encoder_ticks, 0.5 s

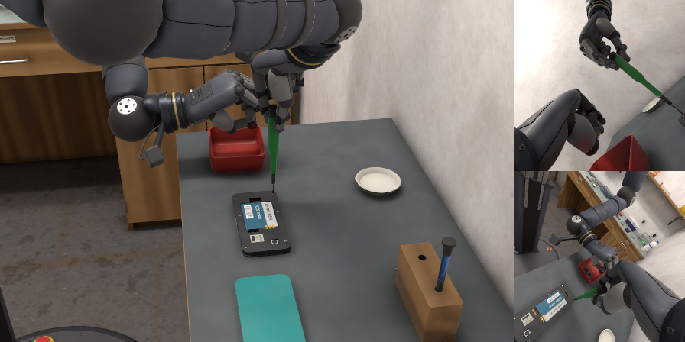R joints 66 26 -90 77 110 -64 -86, 475 -38 1021, 3 4 -100, -56 83 2, 1, tips 15 37 124, 16 62 125, 7 45 63, -10 43 56, -22 42 51. L joints 16 18 -82 80 -79 -88 106, 464 77 961, 83 26 -49, -51 2 -86, 0, tips 21 -44 81, 17 -48 124, 6 -44 74, -10 -40 66, -23 -38 60. Torso joints 921. Base. Camera 509 -868 1489, -6 83 -56, 100 7 -1
2803,2347,1022,2929,3303,1317,1075,1,15,37,124,16,62,125,7,45,63,-10,43,56,-22,42,51,2227,2247,1119,2953,1151,1048,3256,0,21,-44,81,17,-48,124,6,-44,74,-10,-40,66,-23,-38,60,921,0,0,2048

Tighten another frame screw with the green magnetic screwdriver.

2814,2446,957,3102,3136,1585,1511,0,18,56,117,19,44,119,7,45,63,-10,42,56,-21,41,51,2228,2248,1119,2956,1152,1049,3253,0,21,-44,81,17,-48,125,6,-44,75,-10,-40,66,-23,-38,60,920,0,0,2048
